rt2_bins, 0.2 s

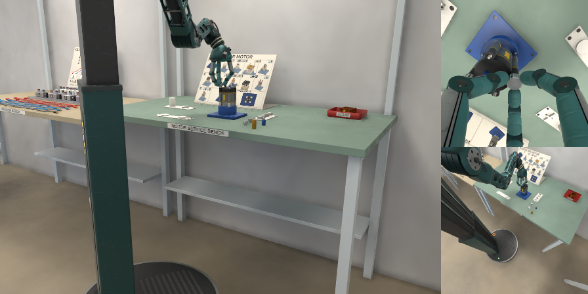R 426 335 1002, 0 0 -100, -75 67 0, 18, tips 0 -18 151, 15 9 151, -14 8 151. Base. Camera -227 -1204 1166, 38 89 -26, 92 -39 0

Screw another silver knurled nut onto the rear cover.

0 128 128 129 127 128 219 222 128 128 128 129 129 128 128 128 128 128 128 128
